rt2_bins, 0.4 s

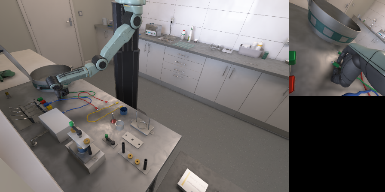R 153 -614 -3, -2 -8 -100, -98 18 0, 12, tips 22 34 128, 23 78 130, 8 53 90, -13 49 79. Base. Camera 1232 -342 745, -74 32 -59, 35 94 7

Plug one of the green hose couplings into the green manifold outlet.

0 128 128 128 128 128 128 246 128 130 128 128 124 128 128 128 128 128 128 128 128 128 128
